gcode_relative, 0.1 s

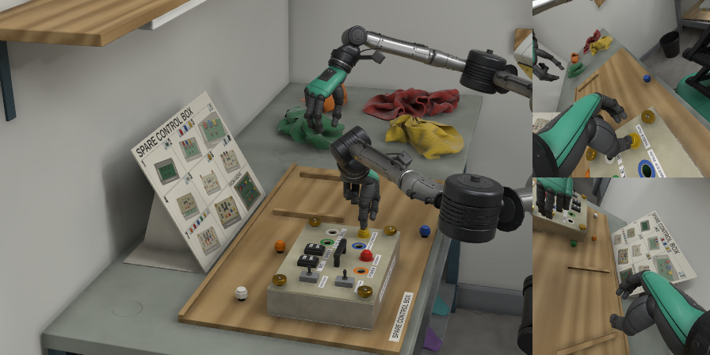R 660 -199 186, 0 -1 -100, 54 84 -1, 37, tips 15 21 124, 23 72 125, 6 73 125, -10 40 66, -21 39 60. L 491 126 104, 0 2 -100, 0 100 2, 31, tips 15 -23 124, 24 -69 125, 6 -70 125, -10 -41 66, -21 -39 60. Base. Camera 162 1782 898, 29 -88 -38, -95 -31 -2

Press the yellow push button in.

T1 G91 G1 X0.0 Y0.0 Z0.0 A0.0 B0.0 C0.0 S36.8
T2 G91 G1 X0.0 Y0.0 Z-1.0 A-0.2 B-0.2 C0.1 S28.6
